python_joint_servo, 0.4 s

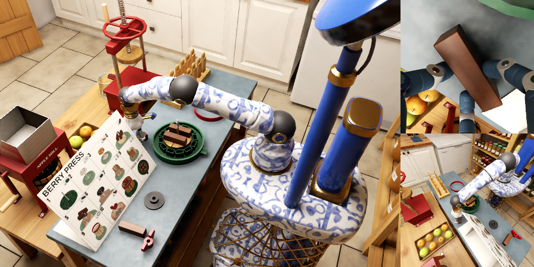R joints -19 65 -27 69 30 53 -115, 644 38 34, 1 -1 -100, -20 98 -2, 34, tips 0 -24 146, 23 13 146, -21 12 146. Torso joints 578. Base. Camera -25 831 1164, 28 -62 -74, -91 -42 1
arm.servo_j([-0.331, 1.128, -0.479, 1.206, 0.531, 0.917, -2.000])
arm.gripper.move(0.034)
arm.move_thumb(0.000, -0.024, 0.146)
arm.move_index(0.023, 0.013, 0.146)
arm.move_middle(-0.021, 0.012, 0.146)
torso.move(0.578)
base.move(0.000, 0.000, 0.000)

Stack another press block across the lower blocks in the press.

arm.servo_j([-0.337, 1.072, -0.479, 1.261, 0.521, 0.910, -2.021])
arm.gripper.move(0.019)
arm.move_thumb(0.000, -0.023, 0.145)
arm.move_index(0.019, 0.011, 0.145)
arm.move_middle(-0.018, 0.011, 0.145)
